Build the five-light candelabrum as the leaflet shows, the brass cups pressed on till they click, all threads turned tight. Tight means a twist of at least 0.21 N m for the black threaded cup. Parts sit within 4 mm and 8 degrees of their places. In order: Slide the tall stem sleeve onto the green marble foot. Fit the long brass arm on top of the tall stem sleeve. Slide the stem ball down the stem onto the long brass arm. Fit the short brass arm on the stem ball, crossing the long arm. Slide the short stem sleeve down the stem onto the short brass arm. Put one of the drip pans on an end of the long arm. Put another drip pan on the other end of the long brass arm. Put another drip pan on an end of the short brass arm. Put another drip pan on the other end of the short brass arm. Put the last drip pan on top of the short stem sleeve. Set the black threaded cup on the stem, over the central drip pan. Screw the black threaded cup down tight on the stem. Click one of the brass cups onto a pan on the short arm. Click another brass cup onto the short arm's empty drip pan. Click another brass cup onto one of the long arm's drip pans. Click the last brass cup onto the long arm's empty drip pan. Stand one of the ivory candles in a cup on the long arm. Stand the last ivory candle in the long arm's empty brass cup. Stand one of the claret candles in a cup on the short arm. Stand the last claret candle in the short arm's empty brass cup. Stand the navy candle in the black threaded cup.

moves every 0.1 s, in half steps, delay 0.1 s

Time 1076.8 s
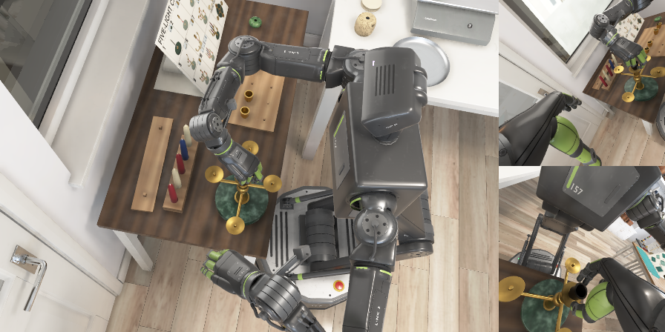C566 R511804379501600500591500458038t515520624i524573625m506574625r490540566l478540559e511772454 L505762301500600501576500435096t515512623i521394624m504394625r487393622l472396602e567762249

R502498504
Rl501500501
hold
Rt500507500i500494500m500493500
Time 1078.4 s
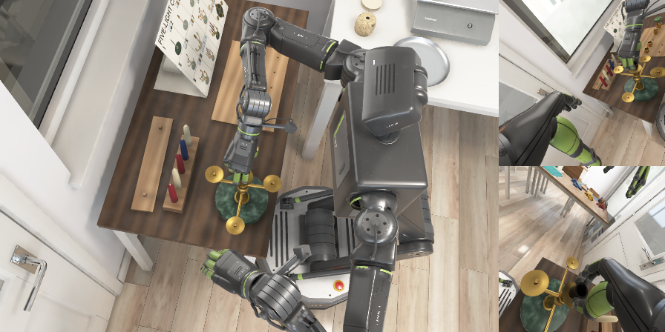C566 R511804379500600501452501412022t514528624i524566625m506566625r491540559l479540554e519771475 L505762301500600501576500435096t515512623i521394624m504394625r487393622l472396602e567762249

R503498500499594502500
R503496500498558503500
Rr499501499l500501499
hold
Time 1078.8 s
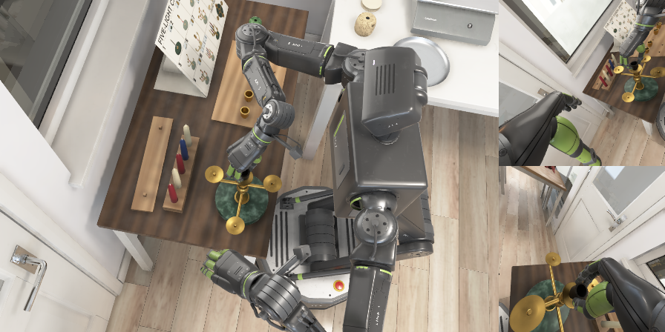C566 R512804379500600499419499441022t514528624i524565625m506566625r490541557l479541552e516774467 L505762301500600501576500435096t515512623i521394624m504394625r487393622l472396602e567762249

hold
R502496501t503512497i499495498m500495498
R502496501500494500500t501503499i500498499m500498499
R502496501501456498500t500499500i500501500m500501500
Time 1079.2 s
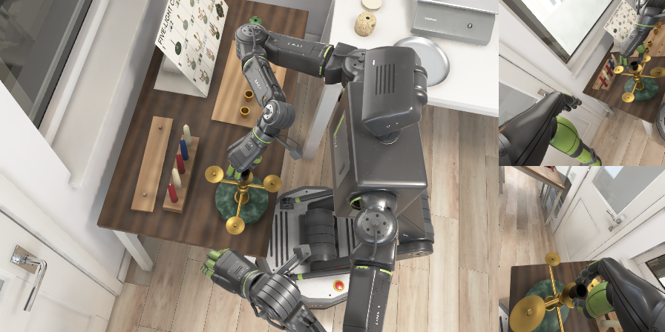C566 R511804379500600500420500440023t514527624i524566625m506566625r490541557l478541552e516774468 L505762301500600501576500435096t515512623i521394624m504394625r487393622l472396602e567762249

R502496504503416500500t500497500i500503500m500503500e526488559
R502498504500404500500t500495500i500506500m500505500r500500501l500500501e524458555
R500498503500406500500t500493500i500508500m500507500r500500502l500500503e514460535
R500496503500408500500t501496500i499505500m500505500r500499506l500500503
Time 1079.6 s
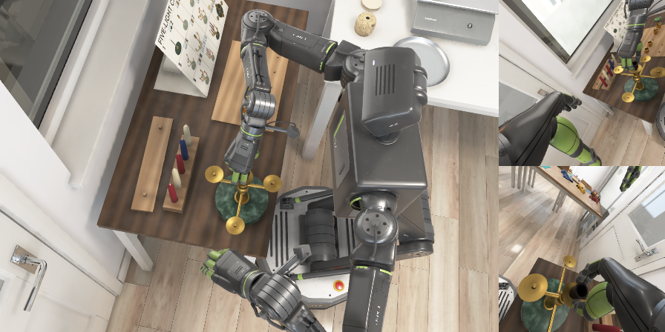C566 R511804379500600501474501403035t514522624i524572625m506572625r490541558l478541553e520768477 L505762302500600501576500435096t515512623i521394624m504394625r487393622l472396602e567762249

R500498503500408500500m500502500r500499504l501498505
R500500503500406500500l500499503
R500500503500398500500i500499500r500500502
R503498502500392500500r500500502l500500502
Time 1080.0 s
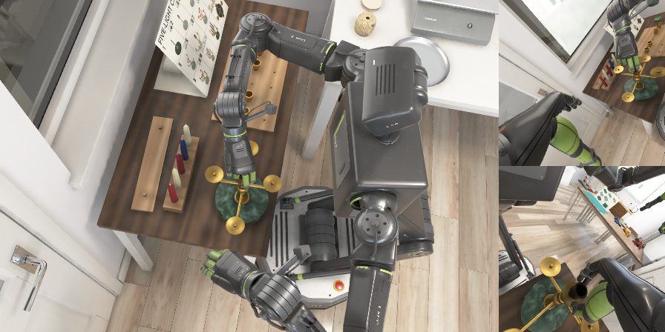C566 R511804379500600501544501410038t515520624i523574625m506574625r490540562l478540557e516771470 L505762301500600501576500435096t515512623i521394624m504394625r487393622l472396602e567762249

R503498502500390500500r500500502
R502498501500400500500r500500502
R502498501500440500500r500500502e484492448
R503498502502480501500l501499501
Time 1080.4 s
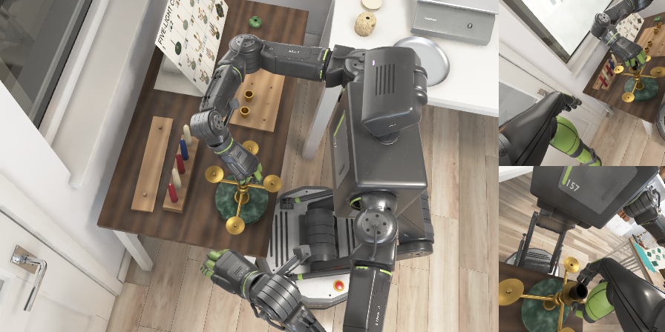C566 R511804379500600500590500457038t515520624i524573625m506574625r490540565l478540559e511771455 L505762301500600501576500435096t515512623i521394624m504394625r487393622l472396602e567762249

R502498504r500500501
R502498504500500500500
hold
Rt500507500i500494500m500493500
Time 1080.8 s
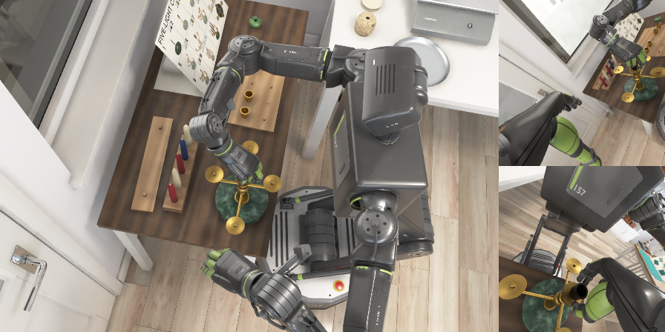C566 R511804379500600500591500459038t515520624i524573625m506574625r490540566l479539560e511771454 L505762302500600500576500434096t515512623i521394624m504394625r487393622l472396602e567762249

R502500501t500512500i500489500m500488500
R503502502500510500500t500503500i500497500m500497500
R503502502499548502500t501504499i500499500m500499499r500500499l500500499
R502500504499586502500t502511497i499497499m500497498r500500497l500500497
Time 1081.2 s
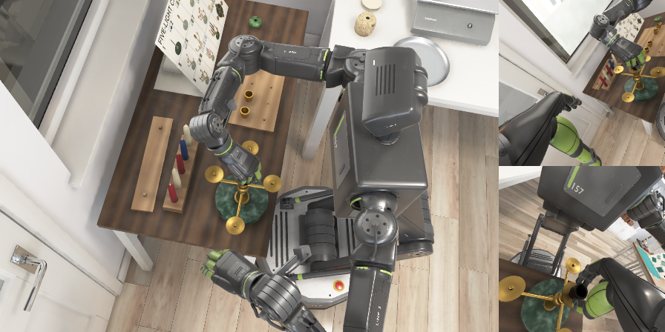C566 R511804379500600500583500445027t514526624i524568625m506568625r490540566l479539559e512772458 L505762301500600501576500435096t515512623i521394624m504394625r487393622l472396602e567762249

R502498504499604502500t502516495i499493498m500493497l501500497e532494585
R503498502499606502500t502513496r500500497
R504496501497600500500t502514496i499491497m500491497r500500497l501501498
R503496500497594500500i499491498l501500498
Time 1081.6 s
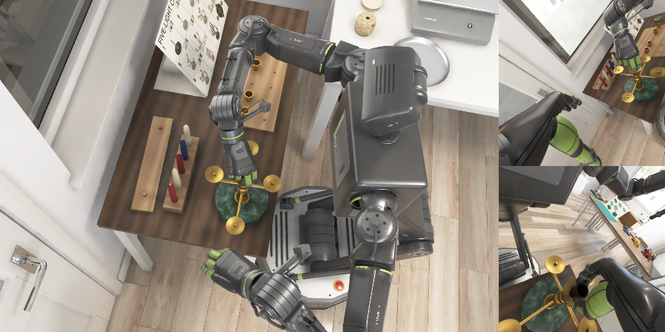C566 R511805379499600501522501402023t514529623i524566625m506567625r490540562l479539556e518770474 L505762302500600501576500435096t515512623i521394624m504394625r487393622l472396602e567762249

R502496501497590500500r500500497l500500498
R502496501497588500500l500500498e506498509
R502498501498590499500r500501497l500500498e493530485
R502496501500596500500e479530457
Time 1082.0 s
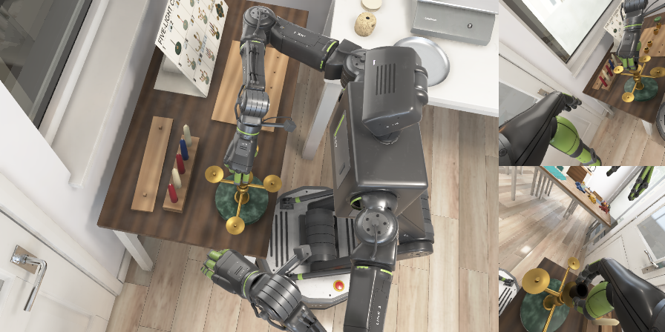C566 R511805379500600500464500407022t514529624i524566625m506567625r490540559l479540554e520768478 L505762301500600501576500435096t515512623i521394624m504394625r487393622l472396602e567762249

R500496500499586502500r500501498l500501498
R500496500499548502500
hold
Ri498493498r499501499l500501499
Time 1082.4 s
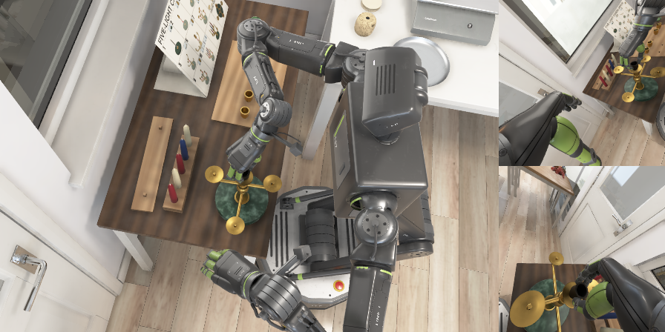C566 R512805379500600500425500434022t514528624i524565625m506566625r490541557l479541552e516772470 L505762301500600501576500435096t515512623i521394624m504394625r487393622l472396602e567762249

hold
Rt501509498i499496499m500496499r500501500
R502494501t500502500i500499500m500499500r501499501l500499500
R502494501500484500500t500498500i501502500m500502500
